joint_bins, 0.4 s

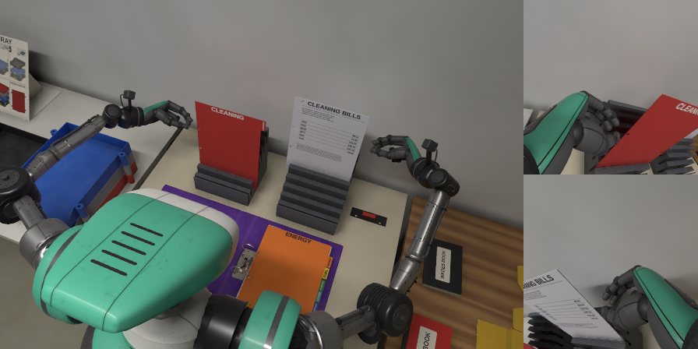R joints 65 43 -15 65 92 -68 27, 681 -301 311, 11 90 -42, 99 -13 -2, 7, tips 15 36 124, 23 58 126, 6 58 125, -10 40 66, -21 39 59. L joints 92 72 -85 85 145 -35 11, 626 271 248, 8 -90 -43, -99 -10 3, 7, tips 15 -36 124, 24 -58 125, 6 -58 125, -9 -40 65, -21 -39 60. Torso joints 202. Base. Camera -153 -252 1137, 59 20 -78, 35 -94 2

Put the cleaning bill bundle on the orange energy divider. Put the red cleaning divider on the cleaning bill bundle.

124 127 127 138 124 133 137 19 128 128 128 128 128 128 128 128 128 128 128 128 128 128 128 130 126 125 137 119 138 140 18 128 128 128 128 128 128 128 128 128 128 128 128 128 128 128 128 128 128 128
